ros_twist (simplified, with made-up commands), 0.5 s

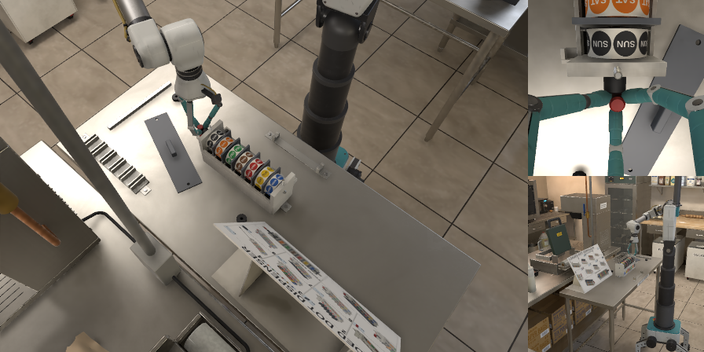R 352 -237 88, 4 2 -100, 75 -66 1, 11, tips 0 -11 198, 11 7 198, -10 5 199. Base. Camera 842 220 998, -43 -23 -88, -49 87 1

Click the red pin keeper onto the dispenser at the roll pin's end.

twist: {linear: {x: 0.000, y: 0.001, z: 0.010}, angular: {x: 0.00, y: 0.00, z: 0.00}}
gripper: {position: 0.000}
thumb: {thumb_x: 0.000, thumb_y: -0.016, thumb_z: 0.007}
index: {index_x: 0.021, index_y: 0.012, index_z: 0.010}
middle: {middle_x: -0.021, middle_y: 0.012, middle_z: 0.011}
cmd_vel: {linear: {x: 0.000, y: 0.000}, angular: {z: 0.000}}
